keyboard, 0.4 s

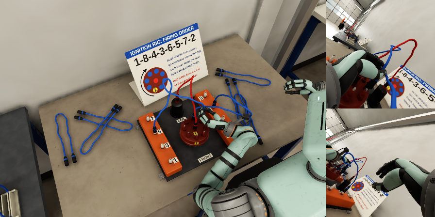R 504 817 642, -86 48 15, -48 -87 3, 22, tips 12 22 104, 20 57 105, 5 57 105. L 150 846 570, -44 -3 90, 88 17 43, 1, tips 13 -36 103, 20 -50 105, 6 -49 105. Base. Camera 1052, -2 83 56, 100 3 0

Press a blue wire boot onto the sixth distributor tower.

L> a2 f7 x1 thumb 0 1 1
